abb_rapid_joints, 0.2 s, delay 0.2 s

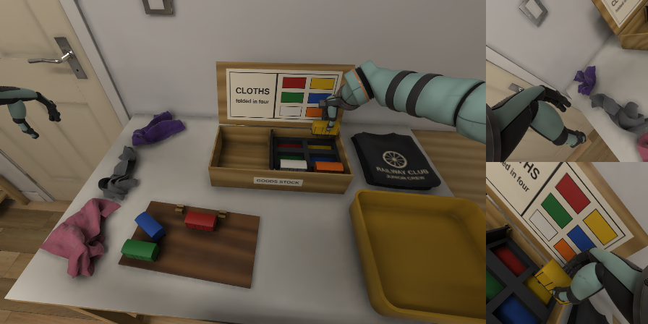R joints 99 41 -101 52 -102 49 -156, 726 -189 144, -2 0 -100, 100 4 -1, 28, tips 13 19 104, 18 60 105, 3 59 105. L joints 58 98 -48 85 117 -63 18, 540 509 242, 0 0 -100, -100 7 0, 50, tips 13 -8 105, 18 -70 106, 4 -70 105. Torso joints 220. Base. Head 5 38. Camera 160 9 563, 68 7 -73, 9 -100 -1
T_ROB_R: MoveAbsJ [99.2,40.9,-101.1,52.4,-101.9,48.7,-155.6], vmax, fine, tool0;
T_ROB_R: g_MoveTo 27.5;
T_ROB_R: Set_thumb [12.7,19.3,104.3];
T_ROB_R: Set_index [17.6,59.7,105.1];
T_ROB_R: Set_middle [3.2,59.2,105.2];
T_ROB_L: MoveAbsJ [58.2,97.7,-47.8,85.1,116.7,-62.6,18.3], vmax, fine, tool0;
T_ROB_L: g_MoveTo 49.8;
T_ROB_L: Set_thumb [12.5,-7.7,104.6];
T_ROB_L: Set_index [18.2,-70.2,105.7];
T_ROB_L: Set_middle [3.8,-70.1,105.0];
Set_torso [220.1];
Set_base [0.0,0.0,0.0];
Set_head [5.0,38.1];

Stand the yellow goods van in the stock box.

T_ROB_R: MoveAbsJ [95.1,37.9,-100.5,47.6,-101.7,45.0,-156.5], vmax, fine, tool0;
T_ROB_R: g_MoveTo 12.9;
T_ROB_R: Set_thumb [13.8,30.5,102.0];
T_ROB_R: Set_index [17.0,53.0,103.5];
T_ROB_R: Set_middle [3.4,55.1,104.0];
T_ROB_L: MoveAbsJ [58.2,97.7,-47.8,85.2,116.8,-62.6,18.2], vmax, fine, tool0;
T_ROB_L: Set_thumb [12.6,-8.3,104.5];
T_ROB_L: Set_index [18.1,-70.2,105.7];
T_ROB_L: Set_middle [3.9,-69.9,104.9];
